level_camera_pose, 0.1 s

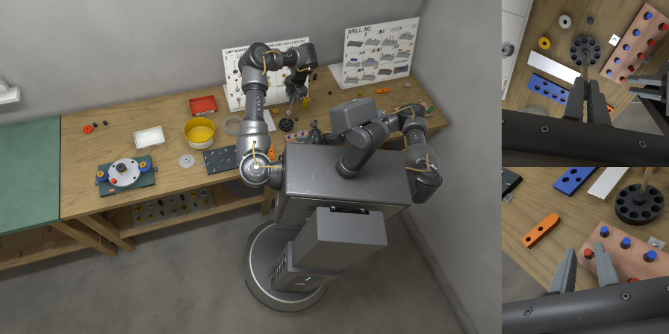R 274 1184 790, -67 65 37, 48 0 88, 24. L 240 1047 925, 0 100 0, 52 0 -85, 7. Base. Camera 1244, 4 88 48, 100 -4 0
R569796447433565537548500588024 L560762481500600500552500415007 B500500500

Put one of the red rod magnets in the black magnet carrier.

R567798449433565537548500588021 L560762481500600500552500415000
